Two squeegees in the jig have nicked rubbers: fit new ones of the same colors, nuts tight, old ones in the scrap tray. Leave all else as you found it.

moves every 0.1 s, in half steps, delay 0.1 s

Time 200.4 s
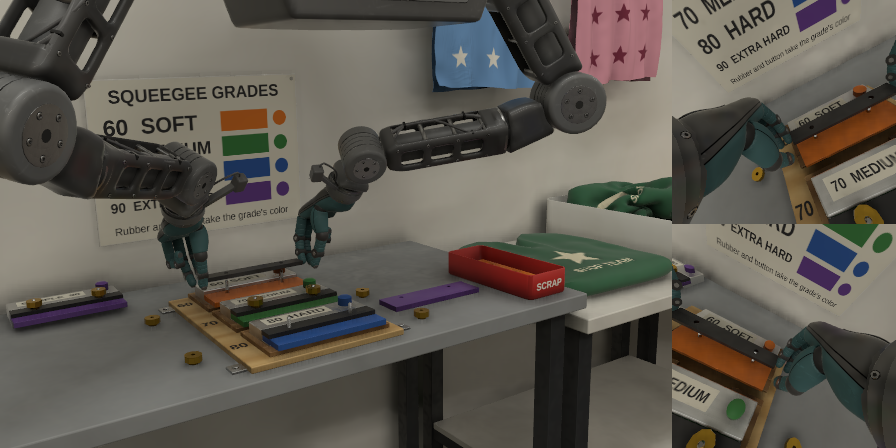C512 R487582558486599491450501586013t515533624i524561625m507561625r490540566e596515549 L441581532514599509552501414014t515468625i524438625m507439626r490460566e421510421

hold
Li501499501
Ri501501500
Li501500500
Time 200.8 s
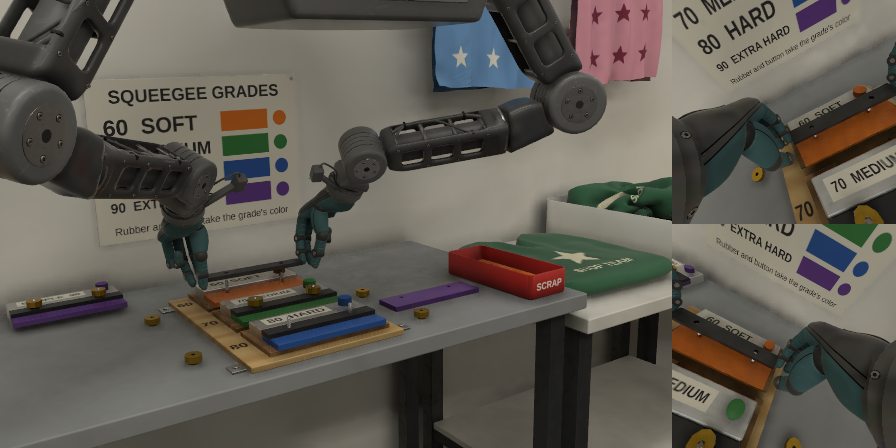C512 R487582558486599491450501586013t515533624i524561626m507561625r490540566e596515549 L441581532514599509552501414014t515468625i524438626m507439626r490460566e421510421

hold
hold
hold
R497500498i501502500 L506500501
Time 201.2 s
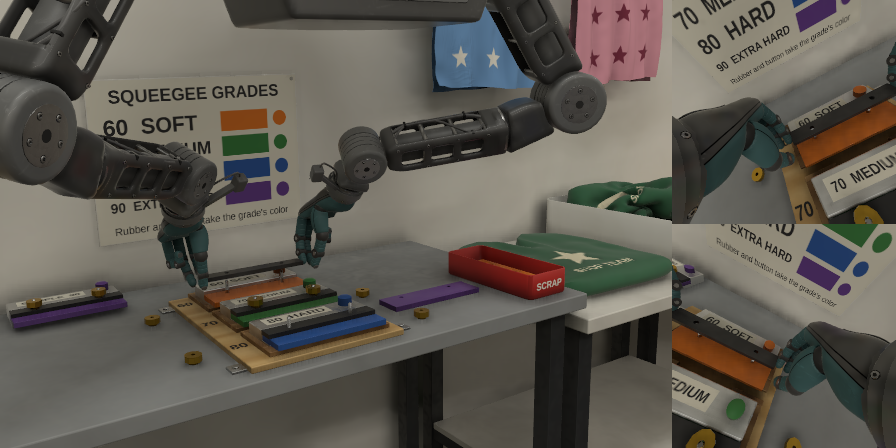C512 R487582558486599491450501586013t515533624i524560625m507561625r490540566e596515549 L441581532514599509552501414013t515468625i524440625m507439626r490460566e421510421

R497502498 L506502501
R497504498 L506504501500500500500
R497504498 Li502498501
R497504498500498500500i501502501 L505504503
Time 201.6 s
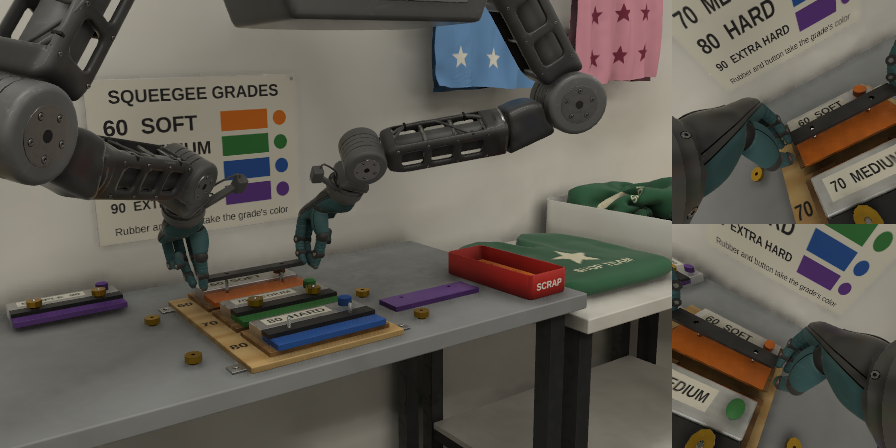C512 R487582558486599491450501586013t515533624i524561625m507561625r490540566e596515549 L441581532513599509552501415013t515468625i524440625m507439626r490460566e422511421

R495504497 L503506502i501498501
R495506497 L503508502
R497506498 L506506501i501497500
R497504498 L506504501
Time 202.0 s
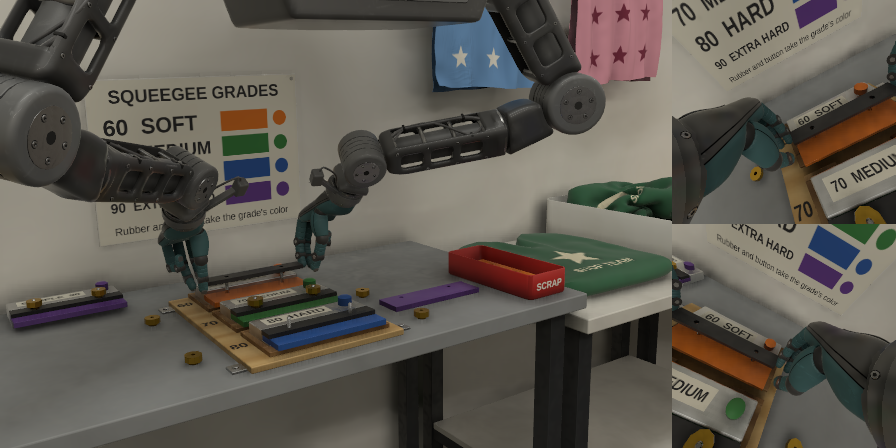C512 R487583558486599491449501586013t515533624i524561626m507561625r490540566e596515549 L440582532513599509552501415014t515468625i524439626m507439626r490460566e422511421

R497502498 Li501498500
hold
hold
Ri502501500
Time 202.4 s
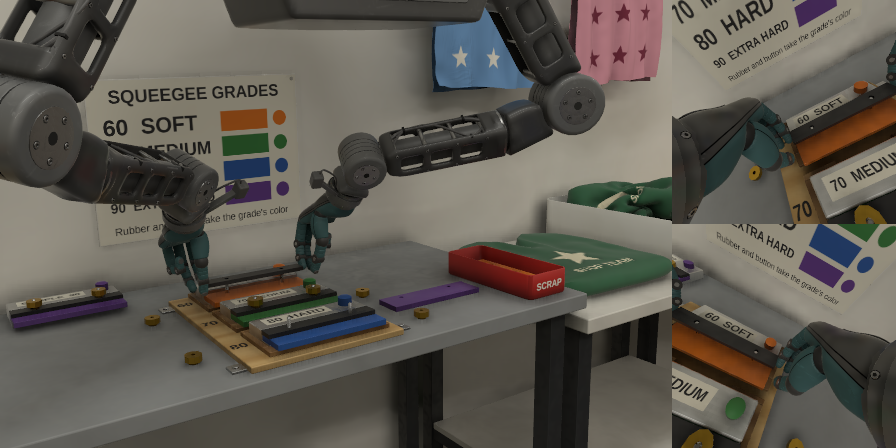C512 R487584558486599491449501586013t515533624i524561626m507561625r490540566e596515549 L441583532513599509552501415014t515468625i524438625m507439626r490460566e422511421

hold
hold
hold
R498504496 L506504501i501499501
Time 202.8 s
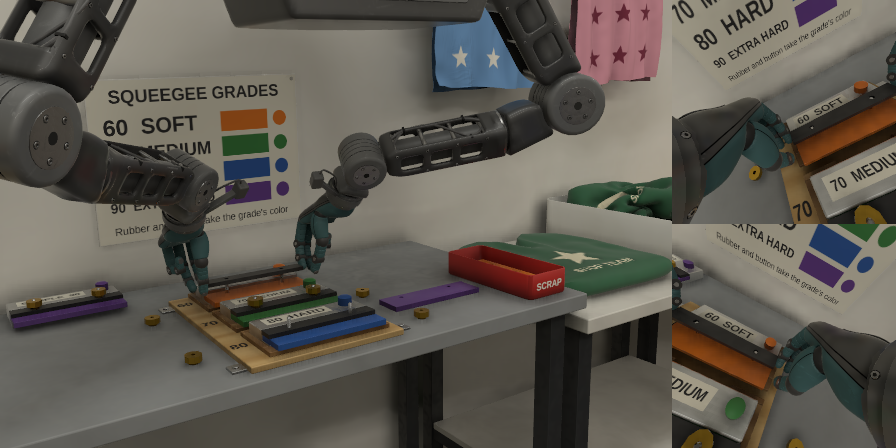C512 R487584558486599491449501586013t515533624i524560625m507561625r490540566e596515549 L441583532513599509552501415014t515468625i524439625m507439626r490460566e422511421

R498510496i501503500 L506512501
R498520496 L506520501
R496524495 L504524500
R497518498 L503516502
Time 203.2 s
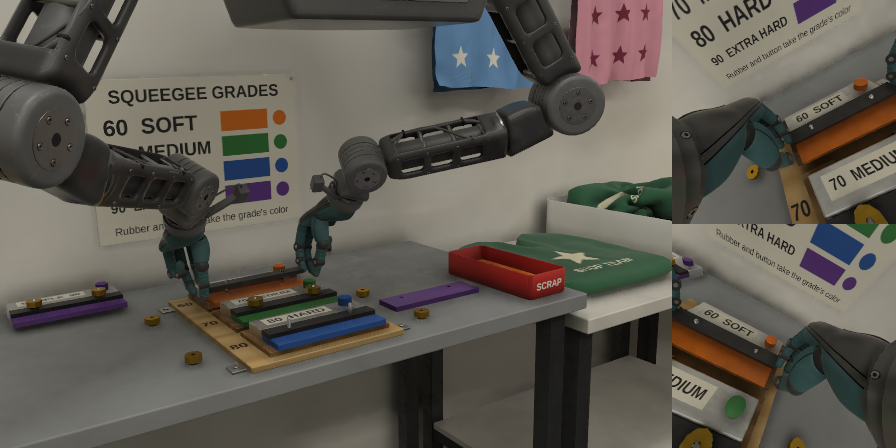C512 R487586558486599491449501586013t515533624i524561625m507561625r490540566e595515548 L441585532513599509552501415014t515468625i524439626m507439626r490460566e423512422

R498508499 L502508501i501499500
R507502504i500501501 L494506494
R515500507 L488506488i501497501
R514498508 L488504488
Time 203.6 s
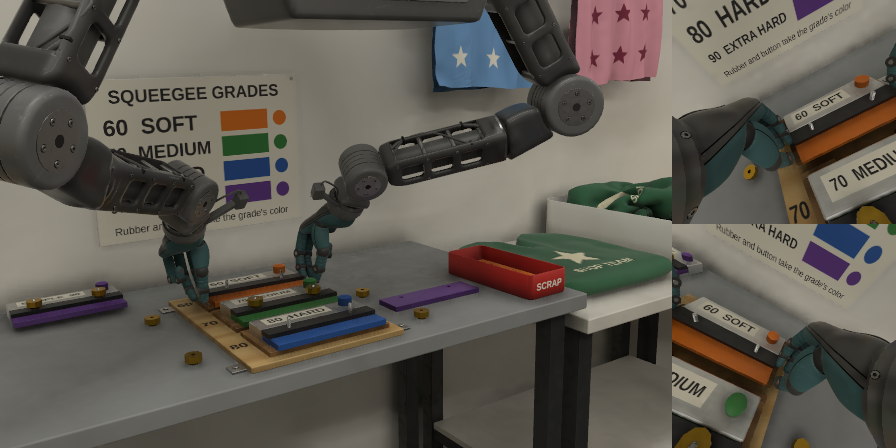C512 R487589558486599491449501586014t515533624i524562625m507561625r490540566e595516548 L440587532514599510552501415013t515468625i524440625m507439626r490460566e423512422

R507494504i500499500 L493494496i499500500
R502478501i500498500 L498476499
R503462499t500494500i500504500m500506500 L499460497t500505500i499496500m500495500
R509458496501496498500t500489500i499510500m500511500e514486515 L501460491t500510500i500490500m500489500
